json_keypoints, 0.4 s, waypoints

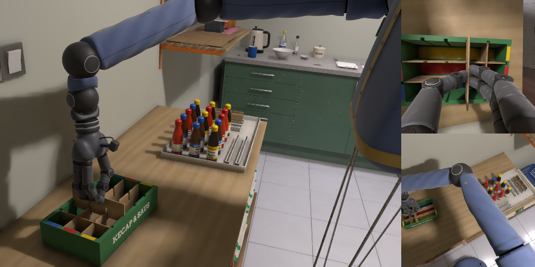R 775 173 114, -18 10 -98, 10 99 8, 0, tips 0 -10 176, 15 9 178, -15 10 177. Base. Camera 288 879 663, 26 -88 -39, -95 -31 7
{"arm": {"points": [795.8, 161.3, 232.0, 773.7, 163.0, 113.7, 775.7, 182.9, 115.3], "thumb": [0.0, -10.3, 175.8], "index": [15.2, 9.3, 177.6], "middle": [-15.2, 10.1, 177.4]}, "base": [0.0, 0.0, 0.000]}

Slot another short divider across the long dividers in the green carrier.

{"arm": {"points": [795.9, 161.5, 196.7, 773.5, 163.5, 78.4, 775.7, 183.3, 80.0], "thumb": [0.0, 12.8, 163.8], "index": [15.2, -10.1, 168.1], "middle": [-15.2, -8.3, 169.0]}, "base": [-0.1, 0.0, 0.000]}
